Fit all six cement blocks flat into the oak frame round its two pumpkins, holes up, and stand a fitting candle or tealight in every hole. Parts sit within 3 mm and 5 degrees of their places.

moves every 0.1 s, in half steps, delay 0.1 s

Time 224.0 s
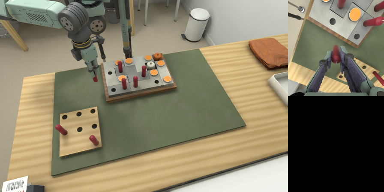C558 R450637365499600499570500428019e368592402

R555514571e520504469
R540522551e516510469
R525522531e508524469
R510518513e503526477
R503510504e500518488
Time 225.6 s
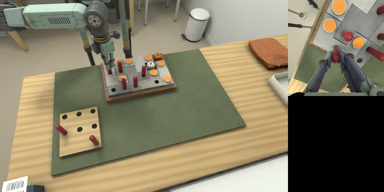C558 R461645380500600500570500429019e373597391

R500510500
R500508500
R500508500
R500510500
R500508500
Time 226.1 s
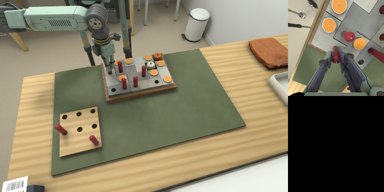C558 R461648380500600500570500429019e372598391

R500506500
hold
hold
R500500500500500500510
R500500500500500500509
hold
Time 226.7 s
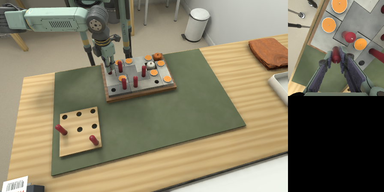C558 R461649380500600500570500429019e372599391

hold
hold
hold
R500490500
R500478500
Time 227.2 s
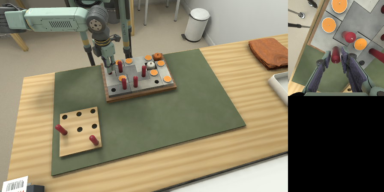C558 R461649380500600500570500429028e372599391

R500462500
R498450500
R498444498
R495450493
R488468475
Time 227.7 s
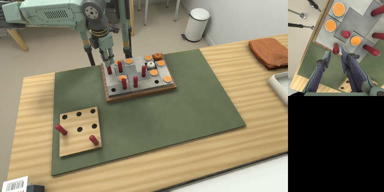C558 R461638380500600500570500429028e373595392

R477484455500500500505
R462500431
R451506410e484526502
R445512397
R444514391e492508503
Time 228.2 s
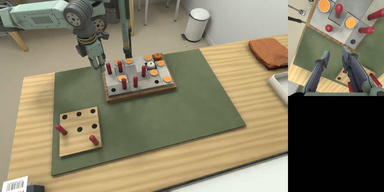C558 R453634365500600501570500428033e371599392

R442514387e499492506
R440512389e505498495
R440512387
R439514385
R440514387
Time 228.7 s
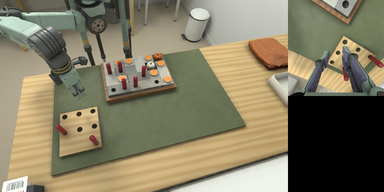C558 R437637335500600501570501428033e371601391

R442512391
R452512406
R460512421
R472508445
R483504466
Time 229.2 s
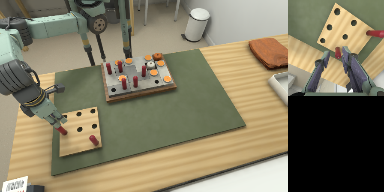C558 R423641308501600501570501428033e378605381

R494502483
R499500494
hold
hold
R500510500
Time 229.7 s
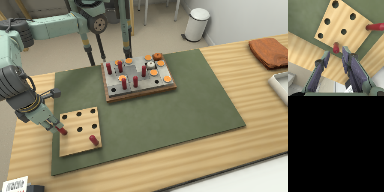C558 R421641303500600500570500428033e380605380

R502522500
R502534500
R500538500
R500538500
R500536500
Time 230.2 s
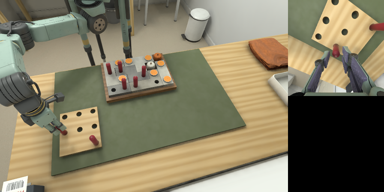C558 R421649303500600500570500429033e378608380

R498528500
R500518500500500500483
R500510500
hold
R500502500
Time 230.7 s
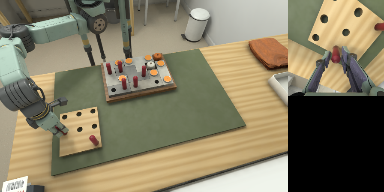C558 R421654303500600500570500429029e377612380

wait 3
R500500500500500500496
hold
hold
R500490500
R500478500
R500460500
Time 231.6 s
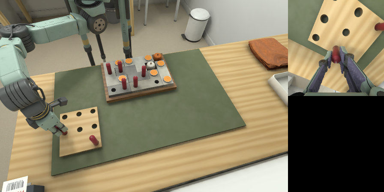C558 R421654303500600500570500429019e377611380

R502448502
R507442509
R517446518
R533460536
R550478554
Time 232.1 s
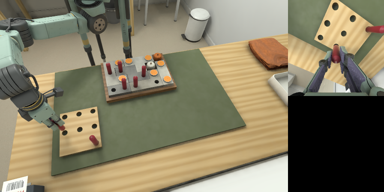C558 R423640305500600500570500428019e379605380

R564490570
R578496582
R583500585
R581502587
R581500589
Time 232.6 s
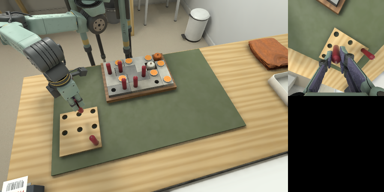C558 R439637322499600499570500429019e377601384

R581500587
R581502584
R573504576
R557512561
R541522545
